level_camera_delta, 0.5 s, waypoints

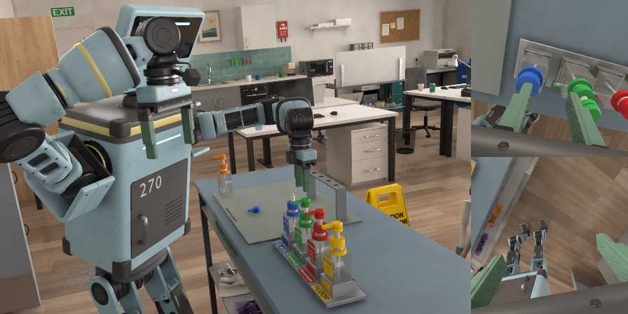R -143 180 826, 0 100 0, -49 0 -87, 110. L 173 438 1259, -1 100 0, 30 0 -95, 42. Base. Camera 1515, -2 25 97, 100 9 0

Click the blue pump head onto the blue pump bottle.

R500500500 L480574677500484501500 B500500500
